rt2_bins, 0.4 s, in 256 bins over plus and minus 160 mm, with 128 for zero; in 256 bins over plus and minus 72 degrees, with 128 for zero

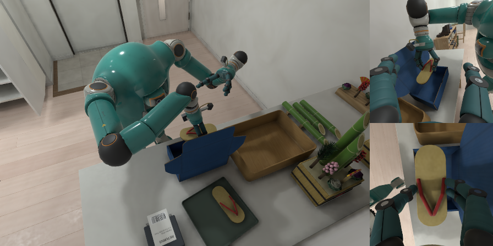R 417 -36 195, 16 19 -97, 85 -53 3, 55, tips 0 -37 145, 12 34 146, -12 37 147. L 377 115 308, -4 -99 -14, -94 8 -33, 126, tips 0 75 145, 12 -74 147, -12 -74 147. Base. Camera 698 -523 897, -38 52 -76, 80 60 1

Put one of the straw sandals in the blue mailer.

0 123 123 91 128 128 131 173 128 128 128 128 128 128 128 128 128 128 128 128 128 128 128 0 128 128 128 128 128 128 128 128 128 128 128 128
